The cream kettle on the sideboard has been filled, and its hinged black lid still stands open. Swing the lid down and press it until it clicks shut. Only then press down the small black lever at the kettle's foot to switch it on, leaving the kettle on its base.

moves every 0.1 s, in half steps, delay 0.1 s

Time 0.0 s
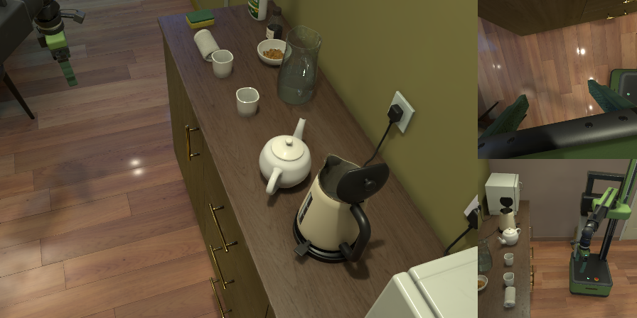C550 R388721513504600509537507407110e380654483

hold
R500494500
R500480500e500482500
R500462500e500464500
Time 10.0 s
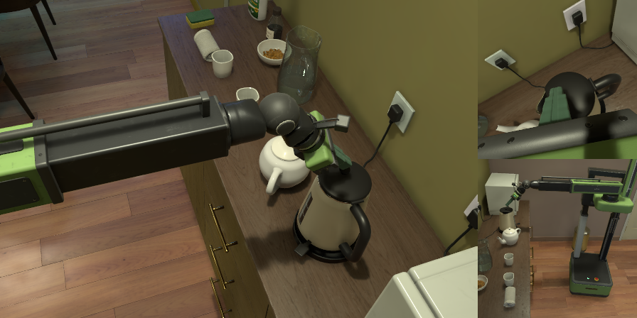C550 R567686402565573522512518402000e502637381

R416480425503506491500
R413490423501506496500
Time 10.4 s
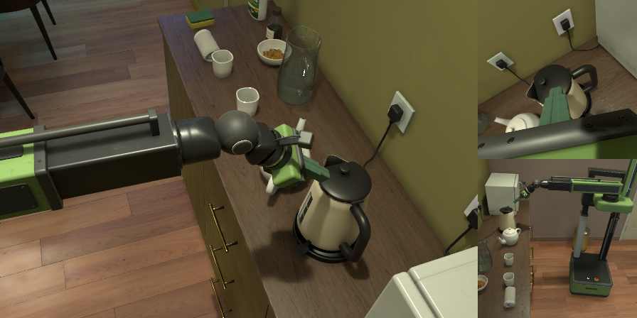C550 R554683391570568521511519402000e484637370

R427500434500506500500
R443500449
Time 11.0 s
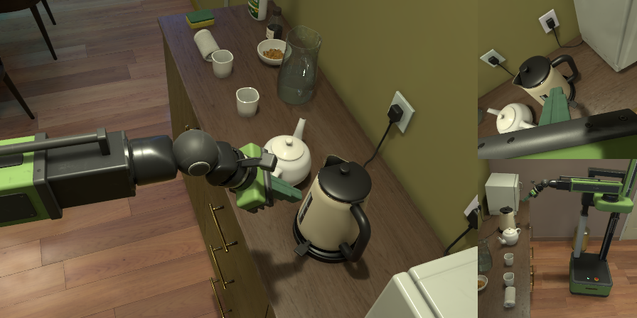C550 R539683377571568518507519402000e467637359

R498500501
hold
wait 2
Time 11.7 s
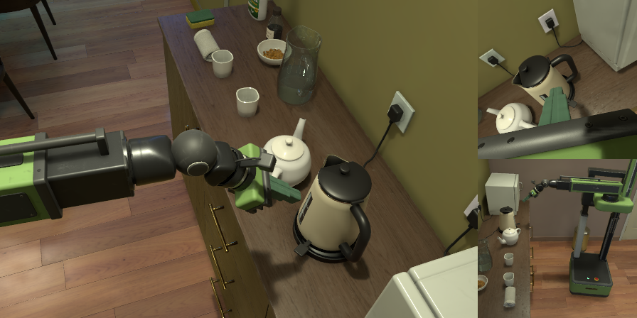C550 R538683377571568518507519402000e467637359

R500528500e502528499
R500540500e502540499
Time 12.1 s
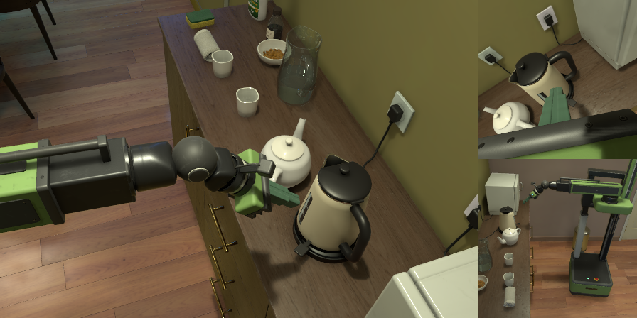C550 R538688377571568518507519402000e467641359

R501570502e507558502
R501568502e507558502
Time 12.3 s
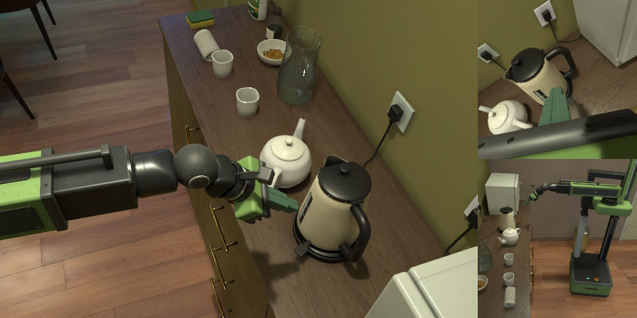C550 R538692377571569518507519402000e467646359

R501568502e505558503
R500564500e503558501
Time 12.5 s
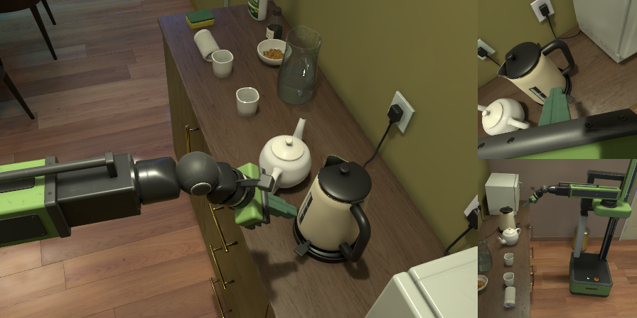C550 R539697377570569518506518402000e467651360

R500564500e502558499
R500566500e502558499
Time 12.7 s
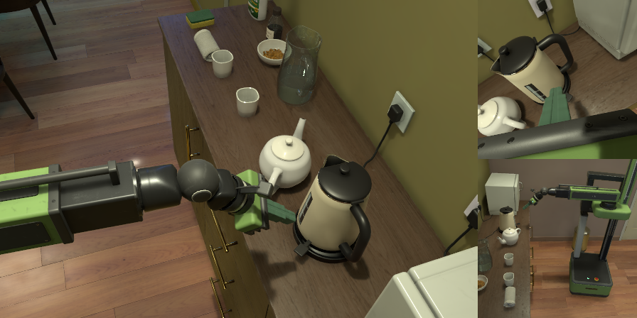C550 R539704377570569518506518402000e468656360

R500564500e502558499
R500564500e500558500
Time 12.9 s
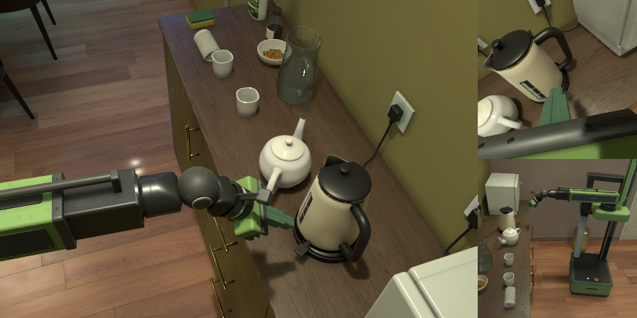C550 R539709377570570518506518402000e468661360

R500562500e500558500
R500564500e500558500
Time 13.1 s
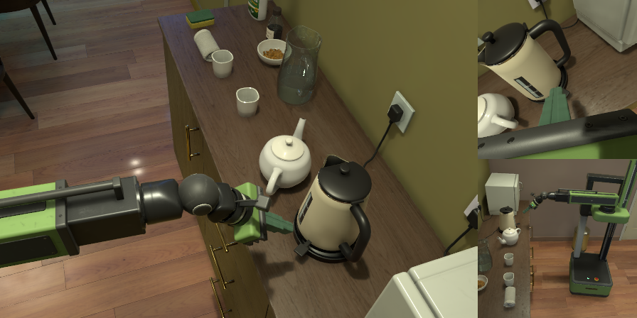C550 R539714377570570518506518402000e468666360

R500564500e500558500
R498564501e500558500
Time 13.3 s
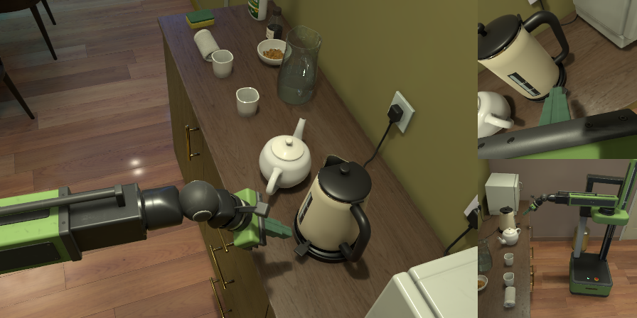C550 R539717377570569518506518402000e468671360

R498564501e500558500
R498564501e500558500
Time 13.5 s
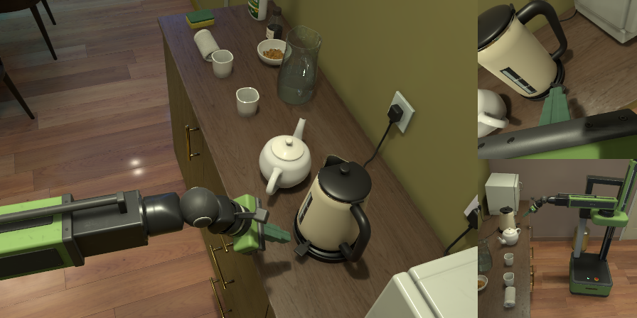C550 R539722377570570518506518402000e468676360

R501562502e500558500
R501556502e498558501
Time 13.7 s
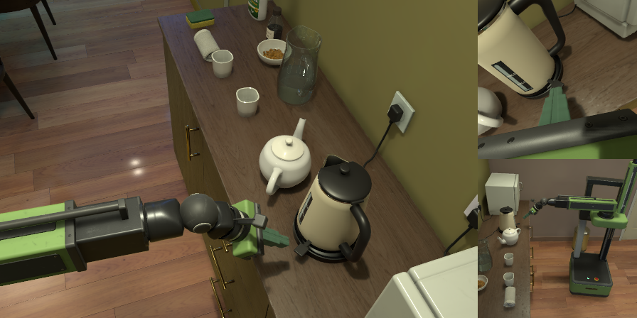C550 R538729377570570518506518402000e467681360

R500546500e495554497
R500534500e495538497
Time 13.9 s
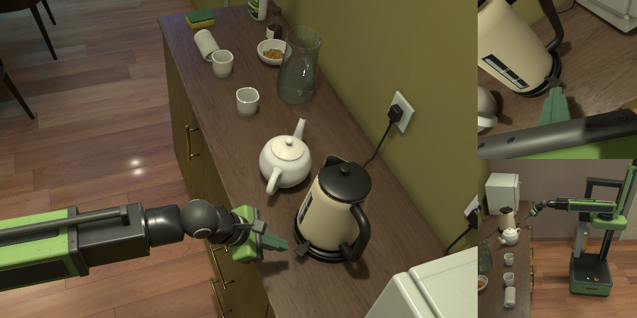C550 R539733377570569518507519402000e467686360

hold
hold
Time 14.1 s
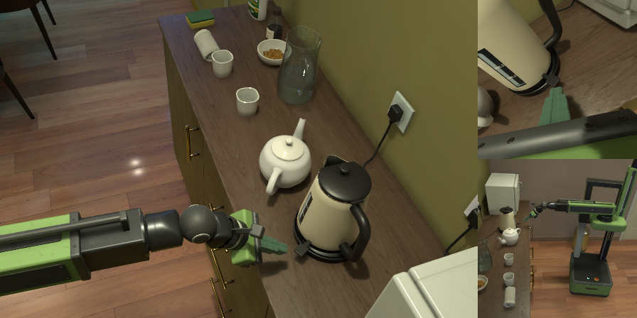C550 R539736377571568518507519402000e467690359

hold
hold
R509500503
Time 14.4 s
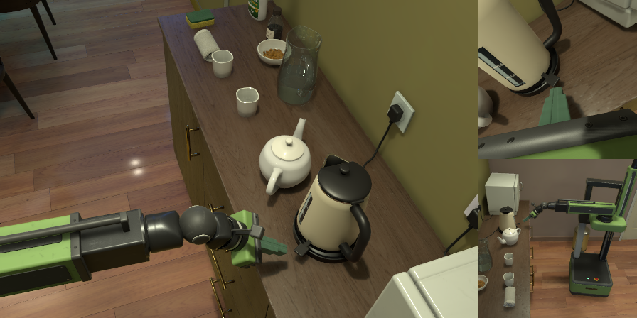C550 R539736377571568518507519402000e467691359

R522500508
R539500515
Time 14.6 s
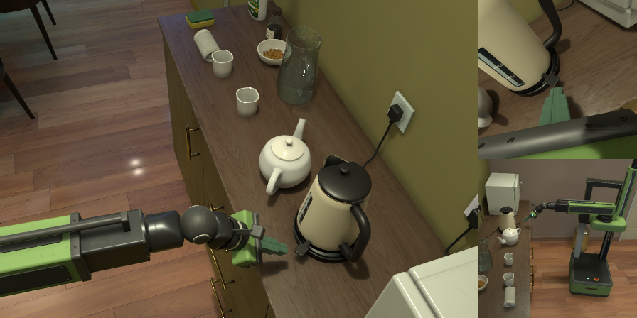C550 R539736377571568518507519402000e467691359

R551500519
R556504522499500503500
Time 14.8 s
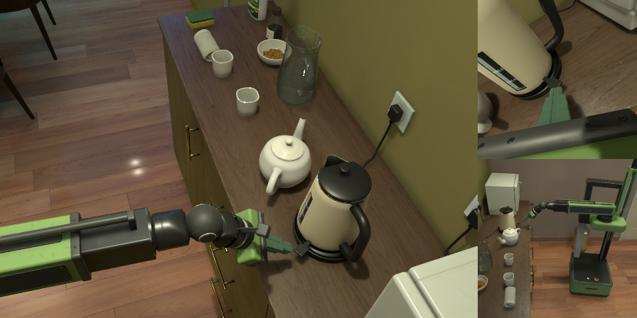C550 R543736379571568518507519402000e470691360

R555510520500500506500
R543518515497500511500
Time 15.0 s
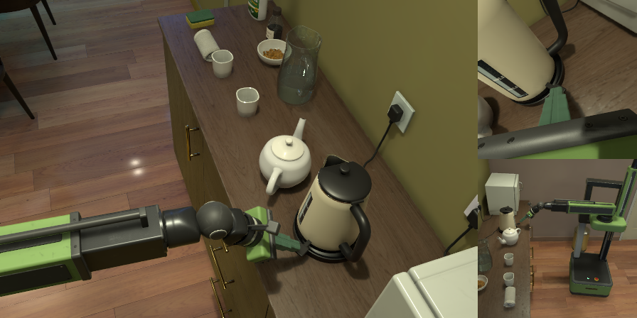C550 R547737380570569518507518402000e475691362

R530524509496500514500
R515526506495500516500
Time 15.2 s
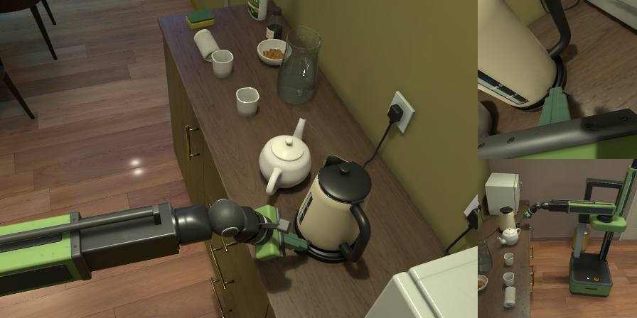C550 R551738382568571517506518402000e480691364

R507526502495500516500
R503522501496500514500
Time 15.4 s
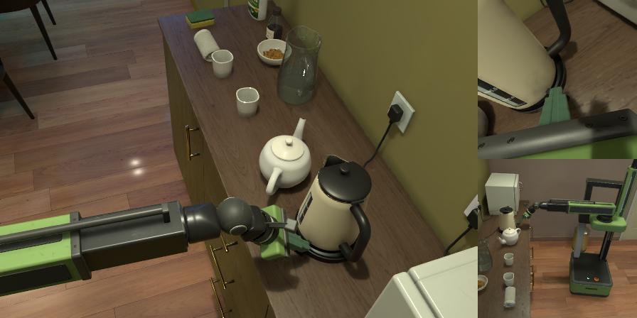C550 R552741382565575516505517402000e484691365

R500520500497500511500
R500512500499500509500
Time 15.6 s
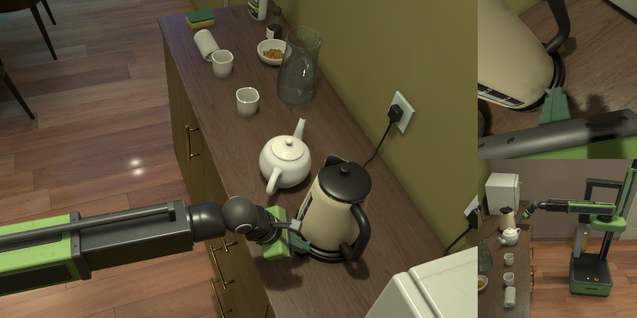C550 R553743382561577516504516401000e487691365

hold
hold
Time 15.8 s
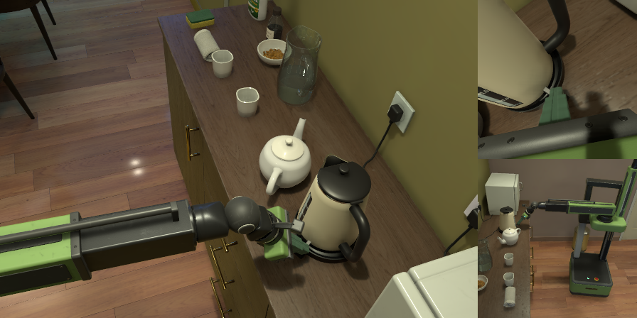C550 R553743382560579515504516401000e488691366

hold
hold
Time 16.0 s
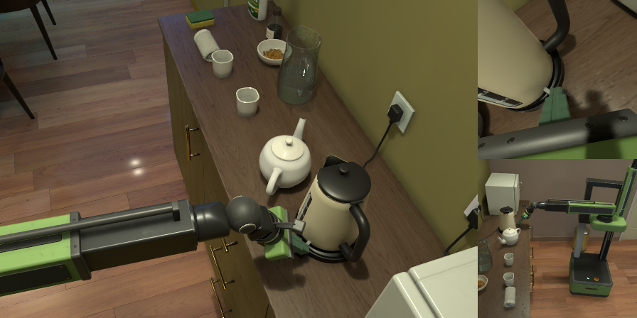C550 R553743382559579515504516401000e489690366

R498494501501500496500
R497486499503500489540
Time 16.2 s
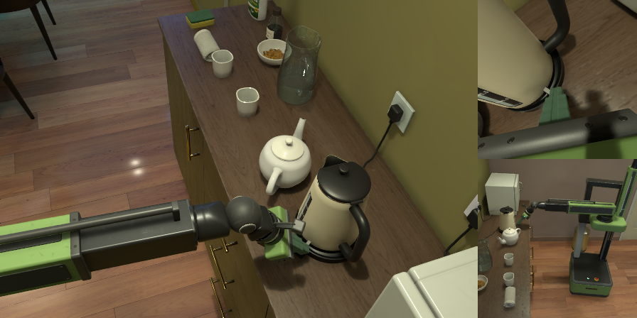C550 R553743382559579515504516401000e489690366

R489468497504500480540
R477454493508500472540
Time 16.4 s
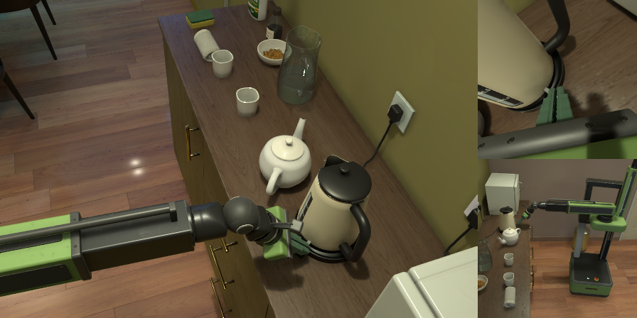C550 R552742382562577516505517402010e487691365

R458444489508500468540
R442444484508500468540
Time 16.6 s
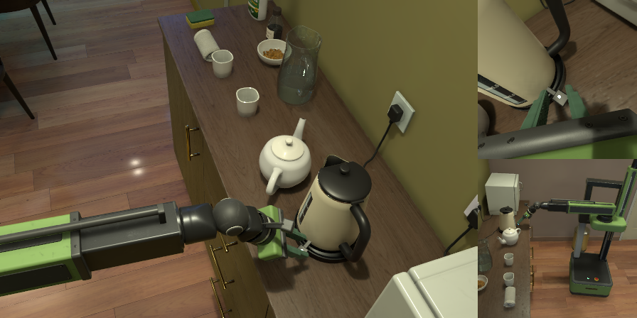C550 R550738381568571517506518402039e482691364

R429452482508500472540
R423460479506500479540
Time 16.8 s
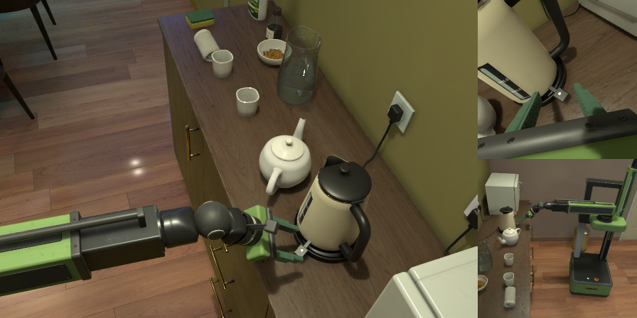C550 R545734380574564519508520402068e474690362

R433472482504500486535
R449480485503500491500
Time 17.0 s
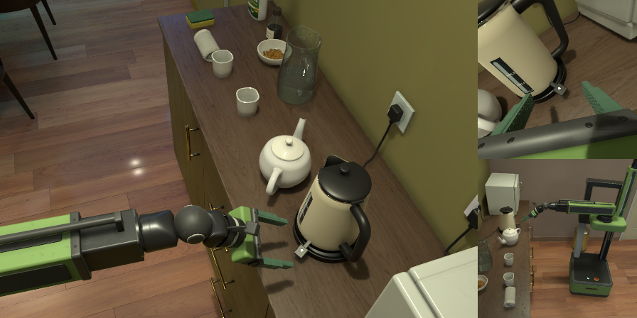C550 R539731378578560520509521403097e464691359

R470490491
hold
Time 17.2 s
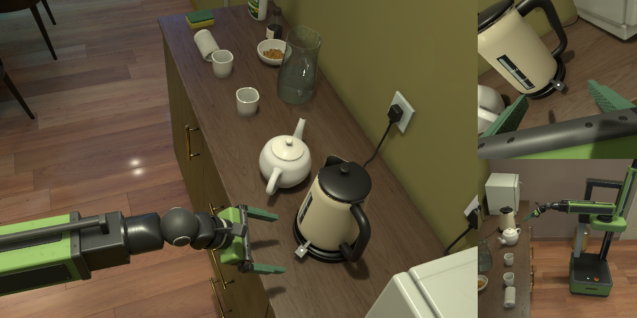C550 R534729377579557520509521403110e458690358

R496500499
hold
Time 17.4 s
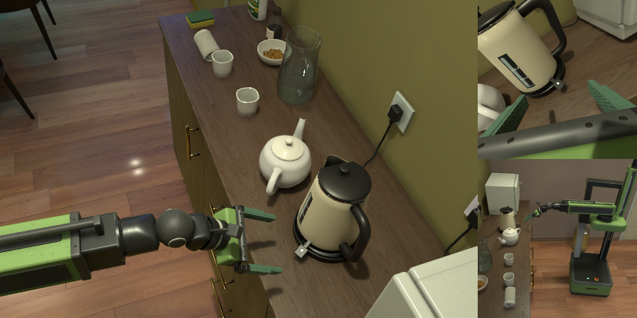C550 R533729377580557520510521403110e456690357

hold
hold
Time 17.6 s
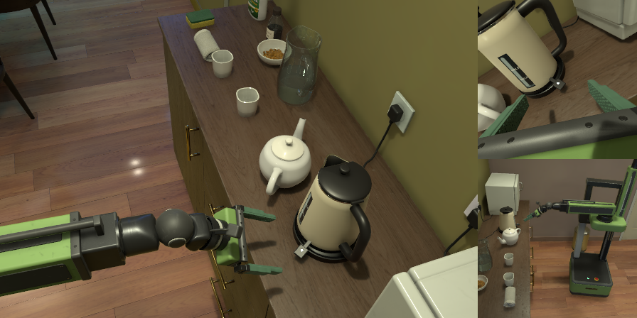C550 R533729377580557520510521403110e456690357

hold
hold
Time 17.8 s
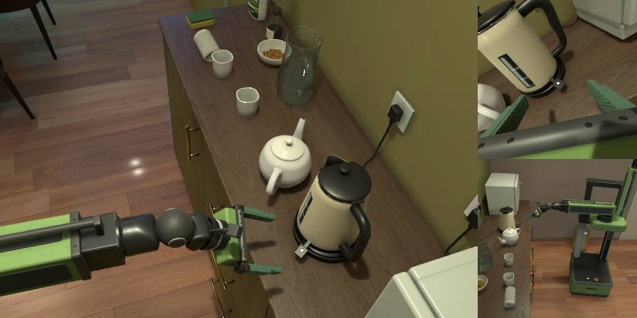C550 R533729377580557520510521403110e456690357

hold
hold
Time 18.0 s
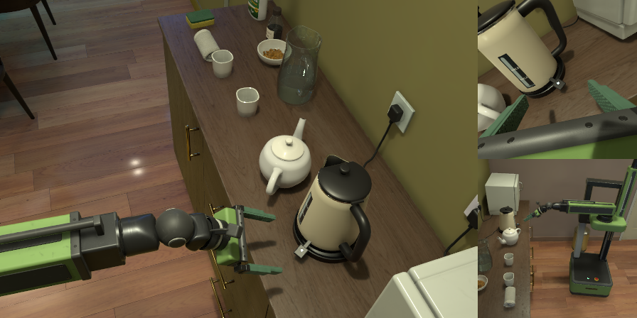C550 R533729377580557520510521403110e456690357

hold
hold
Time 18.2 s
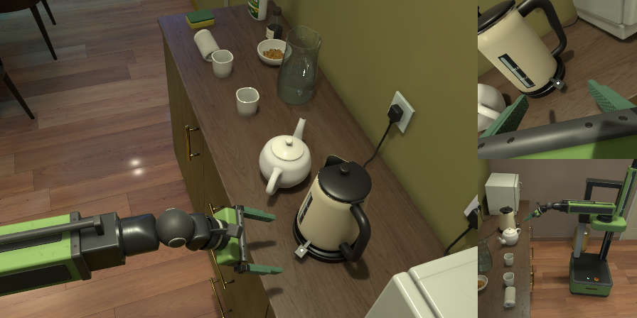C550 R533729377580557520510521403110e456690357

done
